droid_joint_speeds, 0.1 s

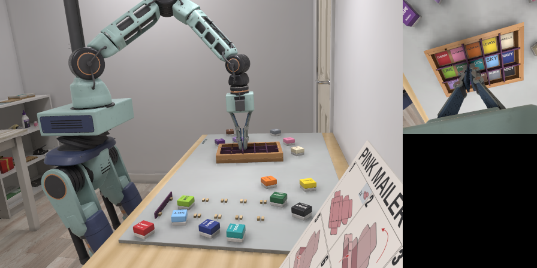R joints -41 53 -36 99 44 42 65, 527 128 56, 1 0 -100, 99 12 1, 2. Torso joints 424. Base. Camera 706 -1052 401, -26 93 -24, 97 25 -8

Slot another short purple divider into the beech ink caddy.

[0.03, 0.07, 0.05, -0.01, 0.04, -0.06, -0.02, 1.00, 0.000, 0.000, 0.000, 0.00]
